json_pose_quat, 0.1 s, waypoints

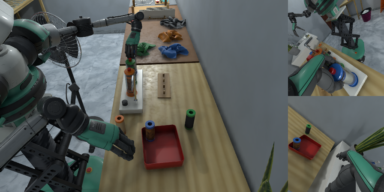R 421 -252 304, 0 0 -100, 100 0 0, 96, tips 15 -12 123, 21 106 124, 4 106 125, -13 107 122, -28 104 102. L 435 514 184, -1 0 -100, 39 92 0, 50, tips 16 -15 124, 21 -80 126, 4 -79 126, -12 -71 122, -28 -73 109. Base. Camera 539 -586 806, -3 75 -66, 100 0 -4
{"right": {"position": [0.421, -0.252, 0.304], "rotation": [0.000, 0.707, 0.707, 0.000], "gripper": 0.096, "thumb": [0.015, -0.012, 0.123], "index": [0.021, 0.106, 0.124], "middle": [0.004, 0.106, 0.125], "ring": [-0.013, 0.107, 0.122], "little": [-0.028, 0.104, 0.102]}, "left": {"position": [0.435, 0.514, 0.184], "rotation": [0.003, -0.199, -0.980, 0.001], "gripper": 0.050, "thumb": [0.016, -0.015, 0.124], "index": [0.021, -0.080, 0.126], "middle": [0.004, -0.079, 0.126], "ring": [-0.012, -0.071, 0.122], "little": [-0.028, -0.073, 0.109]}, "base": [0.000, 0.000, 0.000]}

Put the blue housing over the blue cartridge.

{"right": {"position": [0.421, -0.251, 0.304]}, "left": {"position": [0.436, 0.515, 0.184], "rotation": [0.003, -0.255, -0.967, 0.000], "gripper": 0.037, "thumb": [0.016, -0.013, 0.124], "index": [0.021, -0.081, 0.126], "middle": [0.004, -0.080, 0.126], "ring": [-0.012, -0.072, 0.122], "little": [-0.028, -0.074, 0.109]}}
